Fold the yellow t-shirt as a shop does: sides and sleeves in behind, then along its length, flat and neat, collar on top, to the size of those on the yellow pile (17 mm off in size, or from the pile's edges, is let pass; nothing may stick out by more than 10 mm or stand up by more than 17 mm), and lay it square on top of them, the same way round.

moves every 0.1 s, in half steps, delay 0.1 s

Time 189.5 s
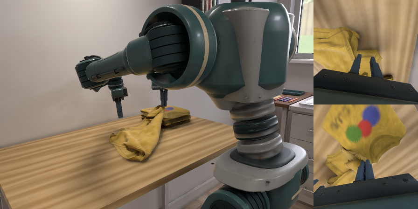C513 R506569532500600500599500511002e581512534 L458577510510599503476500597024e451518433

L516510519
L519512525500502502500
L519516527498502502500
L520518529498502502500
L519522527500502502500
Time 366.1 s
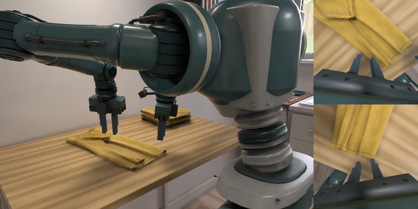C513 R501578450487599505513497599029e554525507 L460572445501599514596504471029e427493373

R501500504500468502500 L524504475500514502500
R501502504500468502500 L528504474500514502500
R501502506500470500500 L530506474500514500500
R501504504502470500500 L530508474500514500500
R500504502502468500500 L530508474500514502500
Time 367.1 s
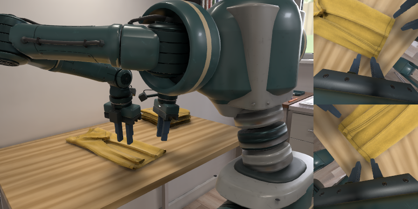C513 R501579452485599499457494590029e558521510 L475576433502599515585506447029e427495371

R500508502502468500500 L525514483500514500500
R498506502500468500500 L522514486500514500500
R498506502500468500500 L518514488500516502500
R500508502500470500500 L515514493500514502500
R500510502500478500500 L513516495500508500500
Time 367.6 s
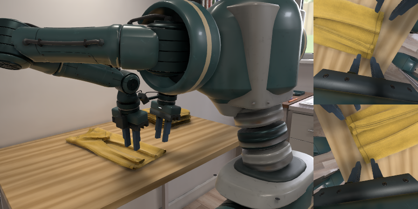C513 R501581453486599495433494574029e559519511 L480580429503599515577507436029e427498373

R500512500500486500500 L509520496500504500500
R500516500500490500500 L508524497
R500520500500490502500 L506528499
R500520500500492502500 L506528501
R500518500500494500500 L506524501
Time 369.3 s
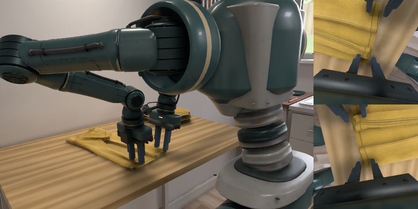C513 R500590453486599494424493565029e560523510 L483591428504599515576507435032e428506377

R498512502 L498512498
R498512502 L500512498e501502504
R498508502 L500510498
R498506500 L500508500
R498504500
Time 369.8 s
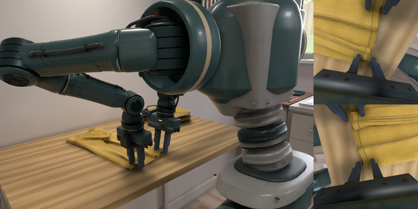C513 R500592454486599494424493565029e560524509 L482594428504599515576507435032e428507377

hold
hold
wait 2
R500502500 L500502500
R500504500 L500504500
R500506500 L500506500
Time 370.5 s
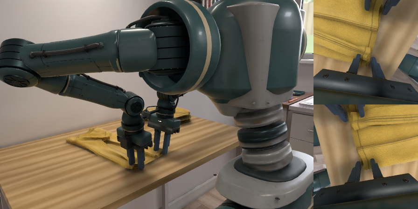C513 R500593454486599494424493565029e560525509 L482595428504599515576507435032e428507377

R500506500 L500506502
R498506500 L500506502
R498504500
R500504500
R500506500
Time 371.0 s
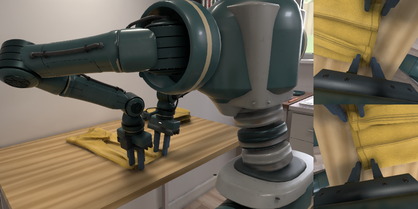C513 R500594454486599494424493565029e560525509 L482595428503599515576507435032e428507378

L500504500
hold
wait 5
R500504500500500500497 L500504500500500498497
hold
R500504500500500500497 L500504500500500498497
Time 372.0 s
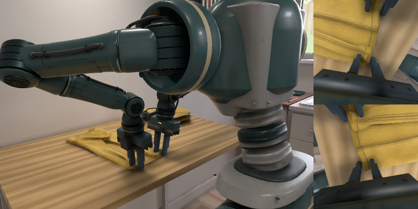C513 R499594454485599494424492565026e560525509 L482595428504599516576507435029e428507377

L500504500
R502504498498500498497 L500504500498500500497
hold
R500506500500500498497 L502506498500500498497
L502506498500500498500
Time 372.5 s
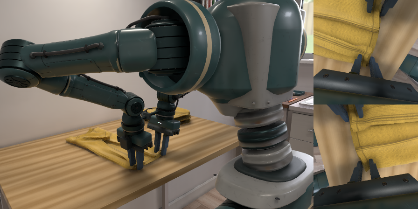C513 R499594454485599494424493565018e560525509 L482595428503599516576508435021e428507377

R502504500500500500497 L502504498498500498497
hold
R502506500498500498497 L500506498500500498497
hold
R502506500500500498497 L502506498500500500497
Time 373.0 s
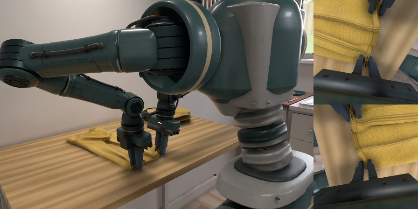C513 R499594454485599494424493565013e560525509 L482595428504599516576507435016e428507377

L502506498498500500500
R502504500500500500497 L502506498498500500497
hold
R502506500 L500504498498500498497
R502506500500500498497
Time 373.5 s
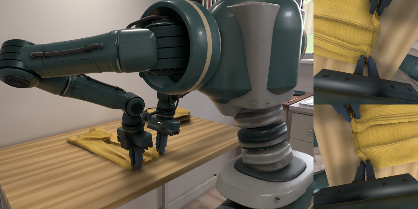C513 R499594454485599494424492565006e560526509 L482595428504599515576507435009e428507377

L498506498500498498497
L500506498
L500506498500500500500
hold
R500504502500500500508
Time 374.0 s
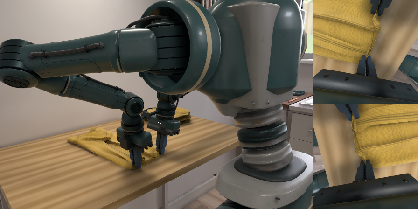C513 R499594454485599494424493565004e560525509 L482595428504599516576508435005e428507377

L500506498498500500508
R500506500500500498508
L500504498
hold
R502504502 L500506498
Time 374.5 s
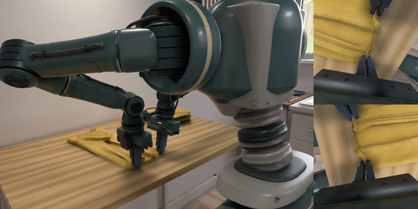C513 R499594454486599494424493565005e560525509 L482595428504599516576508435005e428507377

hold
hold
R500506500
hold
hold
hold
hold
hold
R500504500
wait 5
R500502500500500500505 L500502498498500498505
R500498500 L500498498
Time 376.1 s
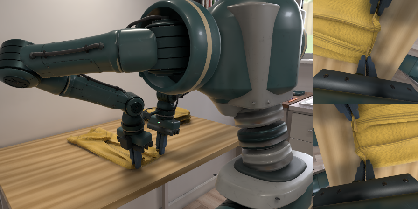C513 R499594454486599494424493564004e560525509 L482595428504599515576507435005e428507377

R500492502500500500505 L500494498500500500505
R500486502 L500490498500500500500
R500484500 L500486500
R500484500 L500486500
R500484500 L500486500
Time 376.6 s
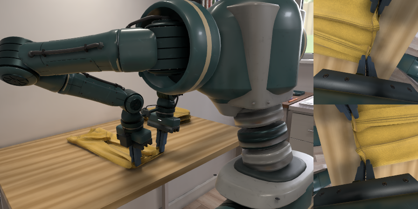C513 R499591454486599494424493564004e560524509 L482592428504599515576507435004e427505376

R500486500 L500486500
R500488500 L500488500
R500490500 L500492500
hold
hold
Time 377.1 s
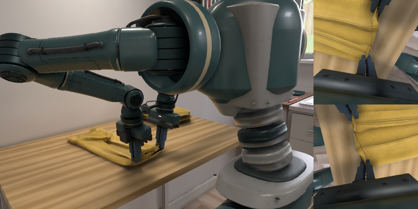C513 R499588454486599494424493565004e560522510 L482590428504599515576507435004e427504376

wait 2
B499500500
B491499500
B476496500
B461494500
B450492500
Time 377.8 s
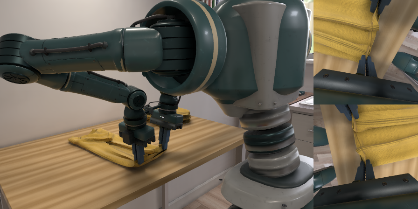C513 R506588448486599494424493564004e566522504 L489590423504599515576506435004e434504370

B447492500
L500500500 B452493500
B464495500
B480497500
L498502502498500498500
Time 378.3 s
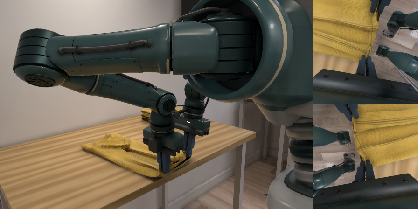C513 R523588434485599494424492564004e583522490 L506589408504599515576507435004e450504356

hold
hold
hold
hold
hold
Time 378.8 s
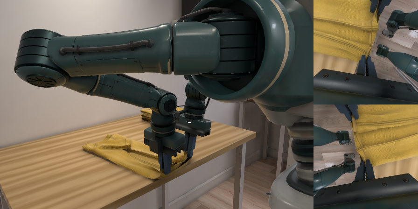C513 R522588434486599494424493564004e582522491 L505590409504599514576506435004e450504357

hold
R498494500 L498494500
R496488503 L498488502
R495480505 L495480505
R495476505 L493476505
R491470508 L491470508
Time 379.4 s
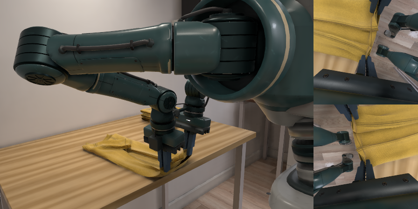C513 R521585435486599494424493565004e582520491 L504587409504599514576506435004e450502355

R488466510 L489464508
R484460513 L486460511
R481458516 L482458513500500502500
R479458518 L479458518
R477458519 L479458518
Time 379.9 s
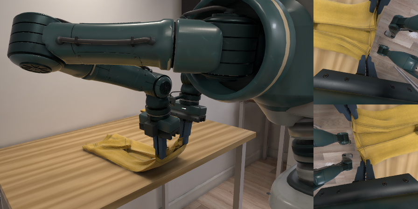C513 R518575438486599494424493565004e581515492 L501577412504599515576507435004e450495353

R475456519 L475456521
R474456523500500498500 L473454521500500498500e502470487
R470456526 L472456524
R468458526 L470458526
R466462527 L468462526
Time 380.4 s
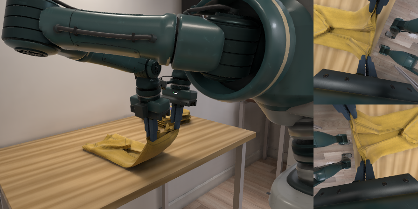C513 R511564444487599493424494565004e579508492 L494565418505599514576506435004e451489350

R466468527 L466466527
R465474529500500498500 L464474527498500498500
R465480529 L465478529
R463482531498500498500 L465482531498500498500
R463484531 L463484531
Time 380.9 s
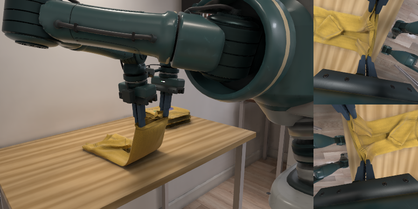C513 R502556451488599493424495564004e575505490 L485558425506599513576504435004e451487352

R461486532 L463486531500500498500e503492516
R459488532500500498500 L461488532500500498500
R460490534 L460488534498500498500
R458490534498502498500 L460490534498500498500
R460492534 L461492532500500498500
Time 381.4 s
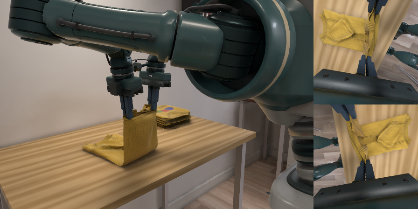C513 R492553459489599491424498565004e569503486 L475555434507599512576502435004e451486356

R463494531500500498500 L463494531500500498500
R468496526 L468496526
R471498522500500500500 L473498521
R479500518 L481498516500500500500
R486500513500500500500 L486498513
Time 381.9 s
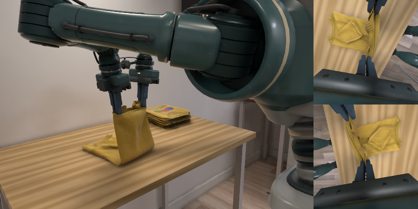C513 R483552466491599490424500565004e562502481 L466554441509599511576501435004e452487361

R493500505 L491498508
R496500503 L496500503
hold
hold
hold
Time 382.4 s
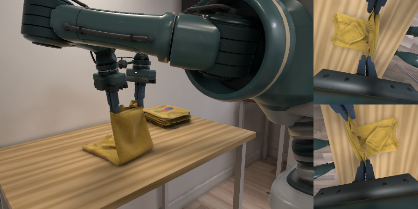C513 R482552468491599490424500565004e561502480 L465553442509599511576501435004e452487362

R502500500
R504500499 L502500500 B502500500
R506500497 L506500499 B503501501
R508500497 L510500498498502498500 B504501502
R511500496 L511500496e502492500 B505501502
R517500495500502498500 L515500493500502500500 B507501503
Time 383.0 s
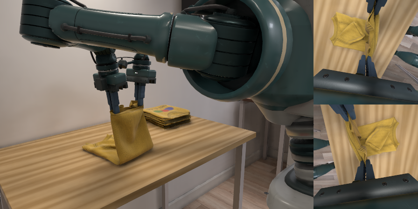C513 R482552467491599490424499565004e561502483 L465553442509599510576500435004e451487362

R519500494 L517500495 B509502503
R521500492498502500500 L519500494 B510502504
R525500491 L521500492500502500500 B511502505
R529500491500502500500 L525500491 B513502505
R530500488500502498500 L527500491500502500500 B514503505
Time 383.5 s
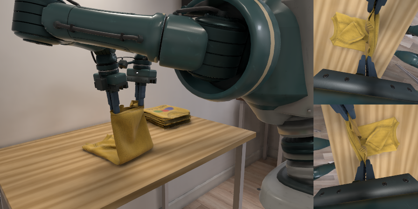C513 R482552468490599489424500565004e560503490 L465553442509599511576500435004e447486363

R530502488500502498500 L527502491500502498500 B514503505
R532502488 L531500490500504498500 B515503506
R534500488500502500500 L533500490 B516503507
R537500489500504500500 L533500490500502500500 B517503507
R536500487 L532502488500502500500 B517503507
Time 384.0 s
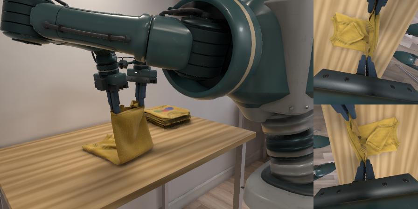C513 R482552468491599490424500565004e558503499 L465553442509599511576500435004e441486364

R536500487498502498500 L534500488500504500500e502490502 B517504506
R536500487498504498500 L535500490 B516504506
R536500487 L533500490500502500500 B516504507
R536500487500502500500 L532500488500504500500 B517503507
R536500487500502500500 L533500490 B517503507
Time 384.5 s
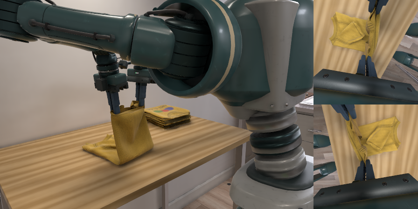C513 R482552467491599489424500565004e554504508 L465553441509599511576500435004e434484366

R534500488 L533502490 B516503506
R532500488500502498500 L531500490500502500500 B515503506
R530498488500502498500 L528498489500504500500 B514503505
R529500491 L527500491 B513503505
R527500491500502500500 L525500493 B512502505
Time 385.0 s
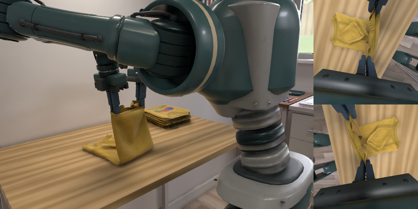C513 R482552467491599489424500565004e550504514 L465553442509599511576500435004e428484369

R525500491 L523500494500502500500 B511502505
R521500494500502500500 L519500494 B510502504
R517500493 L515500493 B509502503
R515500493 L513500495 B507501503
R513500495500502500500 L511500496500502500500 B505501502
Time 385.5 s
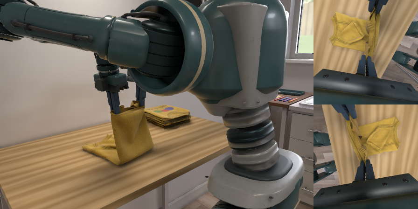C513 R482552467491599489424500565004e547504518 L465553442509599511576500435004e425483371

R510500498 B504501502
L504500499
L502500500
hold
hold
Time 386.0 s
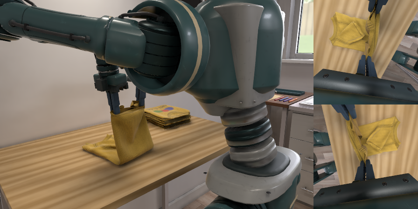C513 R482552467491599489424500565004e546504519 L466553441509599511576500435004e424483372

hold
R494502503 L494502503
R491502508 L491502508
R486506513500500498500 L486506513500500498500
R481508516 L481508516498500498500
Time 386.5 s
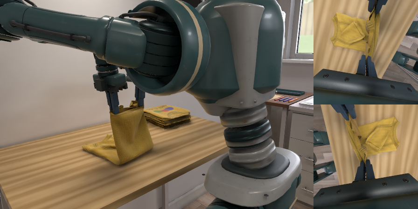C513 R481552469491599489424500565004e546504519 L464554443509599511576500435004e424484372

R475510521498500498500 L475510519498500498500
R472512524 L472510524
R468514526498500498500 L470514526498500498500
R466518527 L468518526
R466520527498500498500 L466520527497500496500
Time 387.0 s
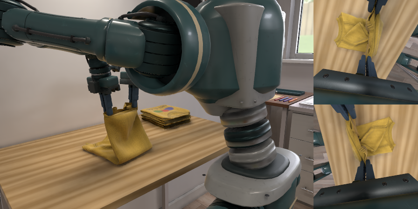C513 R473556475493599488424503565004e543506518 L456557449511599508576497435004e424487376

R466520527498500498500 L466520527
R468520526497500496500 L468520526500500498500
R470522524 L470522524500500498500e501512518
R470526524500500498500 L470524524497500496500e504508524
R470528524500500498500 L470528524e505512526
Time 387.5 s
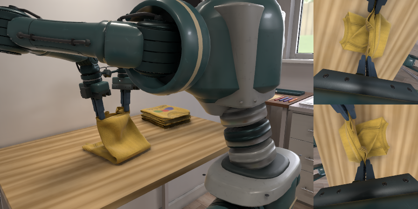C513 R465562481496599486424506564004e538509515 L448563455514599507576494435004e424491381

R470532524498500498500 L472530524498500498500
R471532522498502498500 L471532522498500498500
R473534521 L473534521498500498500
R475534521498500498500 L475534521500500498500
R477534517 L479534518500500498500
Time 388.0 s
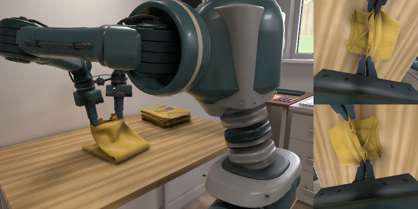C513 R458570487498599483424509565004e533513511 L441572461516599505576491435004e425496387

R480534514498500498500 L481534516497500496500
R482532513500500498500 L484534513
R486534513500500498500 L486532513498500498500
R488532510500500498500 L486532511
R490530510498500498500 L488530510500500498500
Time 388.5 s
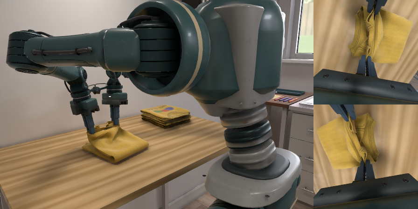C513 R454579491500598482424511564004e528517506 L437581465518598503576488436004e426503392

R489530508498500498500 L489530508500500498500
R491528508 L493526505
R495522505500500498500 L495522505498500498500
R496518503 L496518503
R498514500 L498516502e504506511
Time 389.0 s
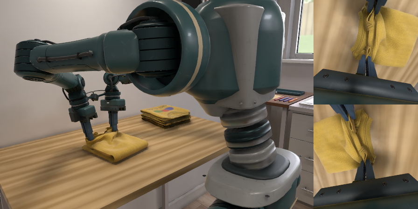C513 R452586492501598481425514564004e525520503 L435587466519598502575486436004e428507395

R498510500 L498512502e503500506
R498506502
hold
hold
hold
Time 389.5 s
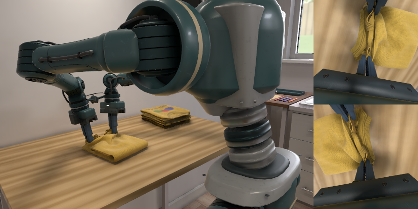C513 R451587492501598481425513564004e525520502 L435589466519598502575486436004e428507395

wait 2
R500498500500500500540 L498498500500500498540
R498498502500500500540 L496498503500500500540
R495498505500500498539 L493498505500500500540
R491498508 L491498508
R489496508500500500500 L490498510
R489496508 L488498510
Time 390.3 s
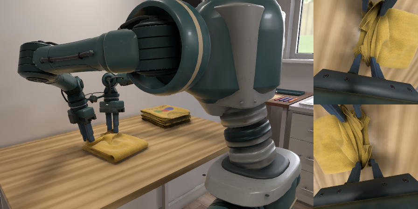C513 R450587493502598481425514564039e523520500 L433588468520598502575486436037e429508397

R490496510 L488496510
R489494508 L488494510
R489490508 L488490510
R489486508 L490486510
R491484508 L493482507
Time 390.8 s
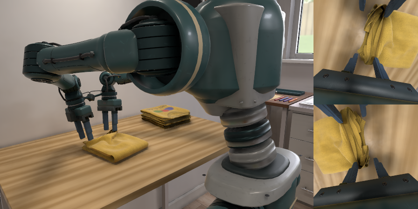C513 R448585496502598481425514564046e520518498 L430586470520598502575486436046e430508399

R495480505 L497480505
R500478502 L498478500
R504478497 L502478498
R505484495 L505482495
R505488495 L507488495
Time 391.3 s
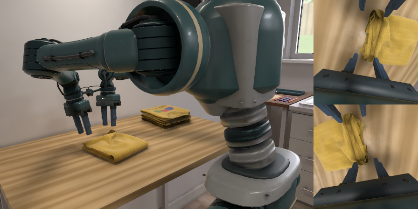C513 R447580496501598481425514564046e521516499 L429581471520598502575486436046e429505398

R504492497 L503494495
hold
L500498500
hold
hold
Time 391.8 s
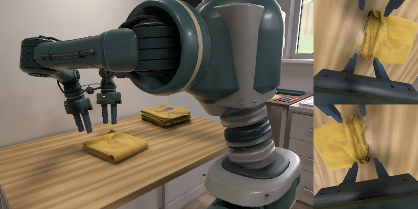C513 R448578496501598481425514564046e521516500 L430580470520598502575486436046e429505398

hold
R500502500500500500505 L500504500500500500505
R500506498 L500506498
R499508496500500498500 L498510498498500498500
R499510496 L497514496
R501514496500500498500 L499516496498500498500
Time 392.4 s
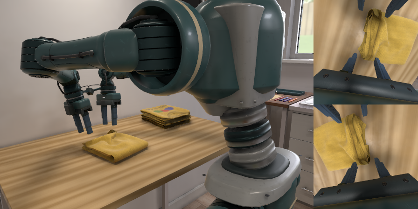C513 R448580495502598480425515564051e521516499 L430582470520598501575485436051e429506398

R501516496499500496500 L499518496496500499500
R501516496 L498518498e506502511
R501516496498500498500 L498520498
R502518498498500498500 L498518498498502500500
R500518498 L500518498
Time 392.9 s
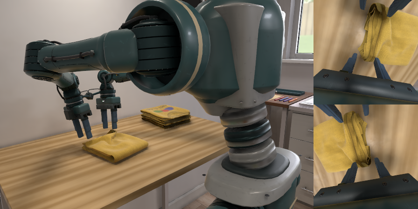C513 R448584494505598479425517564051e519518496 L430587469521598498575483436051e431508400

R500518498 L500518498
R502518500 L500518498
R502520500 L500520498
R500520500 L500518498
R500518498 L500518500
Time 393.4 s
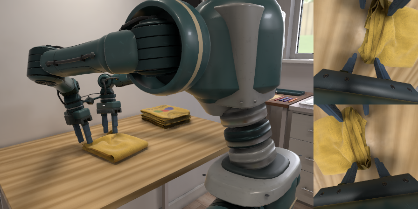C513 R448589494505598479425518564051e518521494 L429591469521598498575483436051e431511401

R500516500 L500516500
R500514500 L502512500
R500510500 L500508500
R500506500 L500504500
hold
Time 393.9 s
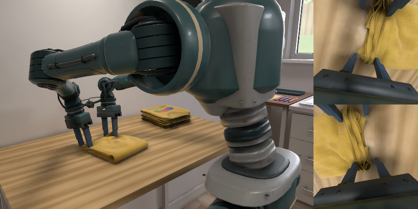C513 R448592494505598479425518564051e518522493 L430594469521598498575483436051e432512401

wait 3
R500502500 L500502500
R500504500 L500506500
R500506498 L502508500
L502508500
R500504498 L502508500
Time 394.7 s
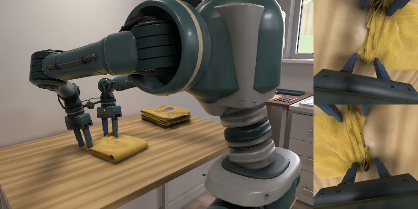C513 R448593493505598479425518564051e518522493 L430595469521598498575483436051e432513401

R500504500 L502508500
R500504500 L502508500
R500504500
R500506500 L502508500
hold
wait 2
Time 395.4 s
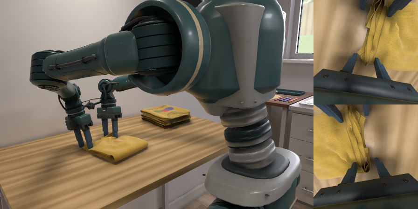C513 R448593493505598479425517564051e518523493 L430595469520598498575483436051e432513401

R500506498
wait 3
R500506500500500498497 L502508500500500498497
hold
R502506498500500500497
L502508500498500498497
R500506500498500500497
